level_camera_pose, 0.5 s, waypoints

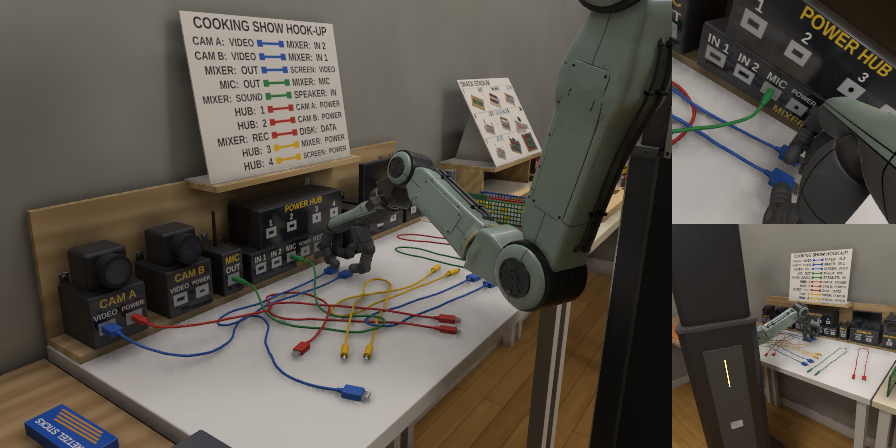R 16 412 1091, -8 100 -5, -76 -3 65, 13, tips 22 33 128, 23 79 131, 8 52 89, -13 48 80. Base. Camera 426, 0 27 96, 100 1 0
R504603523492600495424497565013t500500500i500500500m500500500r500500500 B500500500

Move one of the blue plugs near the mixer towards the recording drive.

R507606520492600496424496565014t499500500i500501499m500500499
